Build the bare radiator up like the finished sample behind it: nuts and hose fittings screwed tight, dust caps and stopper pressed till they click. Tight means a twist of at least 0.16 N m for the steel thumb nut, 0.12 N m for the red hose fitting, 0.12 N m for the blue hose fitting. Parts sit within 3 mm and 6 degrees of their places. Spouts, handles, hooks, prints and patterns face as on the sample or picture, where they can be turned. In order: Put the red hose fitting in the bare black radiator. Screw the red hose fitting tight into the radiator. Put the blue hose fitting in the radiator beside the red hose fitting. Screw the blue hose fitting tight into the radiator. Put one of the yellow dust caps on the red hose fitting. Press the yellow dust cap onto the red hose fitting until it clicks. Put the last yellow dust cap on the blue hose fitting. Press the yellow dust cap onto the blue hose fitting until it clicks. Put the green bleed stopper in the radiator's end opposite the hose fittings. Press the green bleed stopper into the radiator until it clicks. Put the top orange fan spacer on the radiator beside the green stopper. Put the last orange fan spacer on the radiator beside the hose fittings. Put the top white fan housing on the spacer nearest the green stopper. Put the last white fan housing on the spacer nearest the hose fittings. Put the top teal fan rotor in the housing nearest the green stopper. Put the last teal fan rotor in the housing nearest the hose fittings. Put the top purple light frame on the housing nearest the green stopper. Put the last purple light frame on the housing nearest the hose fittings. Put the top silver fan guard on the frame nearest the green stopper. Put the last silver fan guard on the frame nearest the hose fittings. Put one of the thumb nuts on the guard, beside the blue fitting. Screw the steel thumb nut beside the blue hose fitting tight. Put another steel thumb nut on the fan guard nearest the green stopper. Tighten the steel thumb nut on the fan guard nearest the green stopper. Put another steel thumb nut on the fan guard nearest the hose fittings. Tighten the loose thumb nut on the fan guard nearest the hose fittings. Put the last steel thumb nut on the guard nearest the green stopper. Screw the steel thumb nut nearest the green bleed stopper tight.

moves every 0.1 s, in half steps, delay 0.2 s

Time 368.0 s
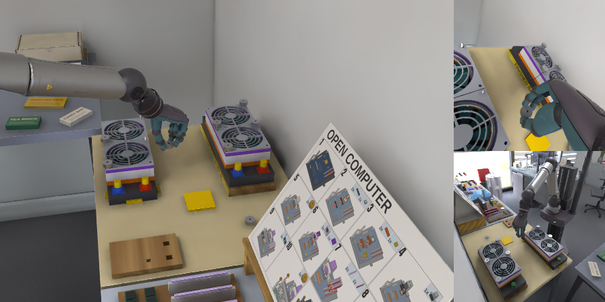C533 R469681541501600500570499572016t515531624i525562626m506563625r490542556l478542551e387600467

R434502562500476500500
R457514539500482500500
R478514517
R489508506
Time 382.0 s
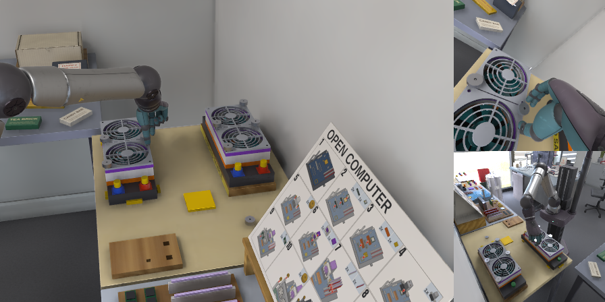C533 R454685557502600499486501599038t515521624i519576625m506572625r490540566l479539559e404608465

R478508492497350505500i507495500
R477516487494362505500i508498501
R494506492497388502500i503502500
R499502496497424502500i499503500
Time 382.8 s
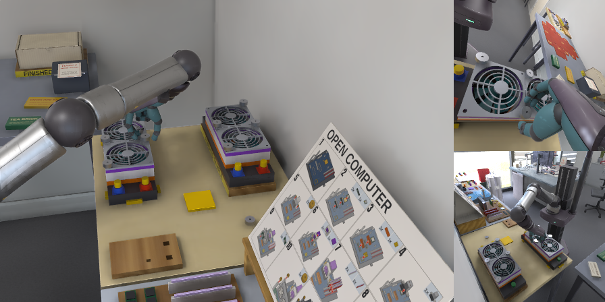C533 R452686557500600501402500520036t515521624i524572625m506572625r490540566l479539559e426636485

hold
Rt500507500i500494500m500494500
R498498497500502500500t500512500i500489500m500489500
R498498497500506500500t500512500i500489500m500489500
R499498496500512500500t500505500i500495500m500496500
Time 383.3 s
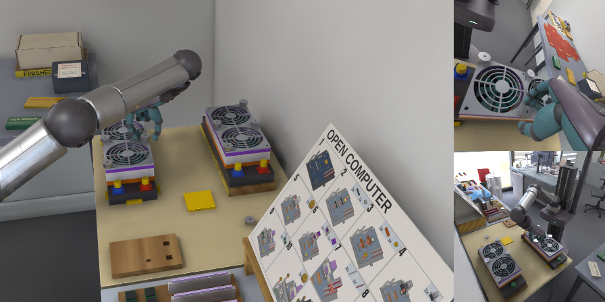C533 R452686557500600500402500517034t515522624i524571625m506571625r490540566l479539559e426637487

R500498497500530500500t500503498i500501499m500501499r500500499
R500500497500554500500t501508497i499500499m500499498r500500497l500500498
R500498497500586500500t502510497i499498499m500497498
R498496497502612499500t502508498r500500497l501500497
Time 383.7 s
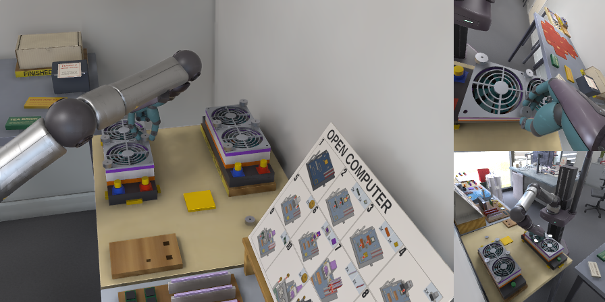C533 R452686557500600500403500524019t515529625i524563625m506564625r490540566l479539559e426636485

R498496497502630499500t501509498i499495499m500496499r500500497
R498496497502638499500r500500497l501500498
R499498498503640500500i499495499m500496499r500500497l500500498
R499498498502640499500t502510497r500500497l500500498
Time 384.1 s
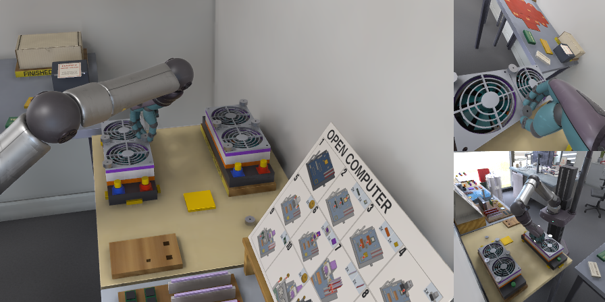C533 R452686557500600499430501571018t515531624i524564625m506563624r490540562l479539556e421623471

R499498498502638499500l500500498
R499498498502636499500
R499498498502626499500r499501498l500501498
R499498498502614499500
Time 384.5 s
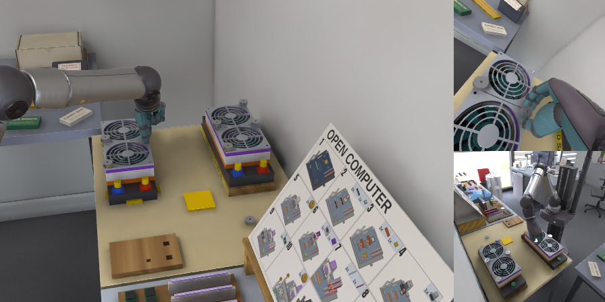C533 R452686557500600499491501600017t514530624i523563625m506562624r491540559l479539554e403607465

R499496498500604497500
R499496498500600497500
R497496500500600497500r500502499l500501499
R499496498500604497500
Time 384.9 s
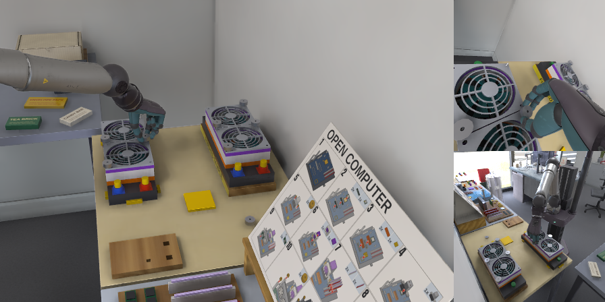C533 R452686557498600499564502577017t515531624i523563625m506563624r490540557l479540552e384600473

R500496500498614497500
R500496500498626497500
R500496500498634497500
R500496500498638497500
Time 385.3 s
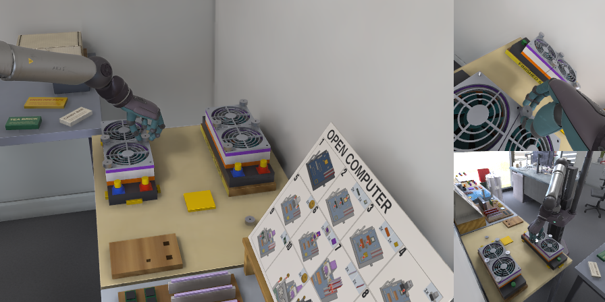C533 R452686557498600501596502529017t515531624i524563625m506563624r490542556l478541551e374600484

R500496500496640498500
R499496498496642498500e539582614
R499496498496642498500
R499496498497634500500t504511498r500501500
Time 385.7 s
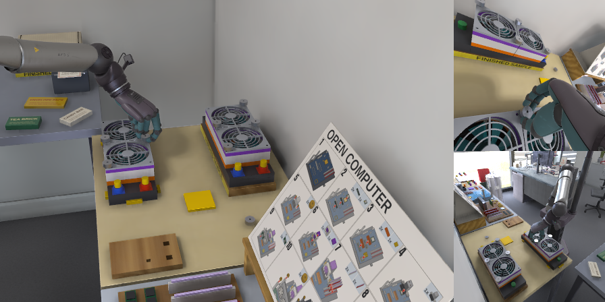C533 R452686557499600502589502455017t514530624i523563625m506562624r490542556l478541551e373607501

R499496498497616500500
R499496498498588501500
R499496498498554501500
R498496497498526501500
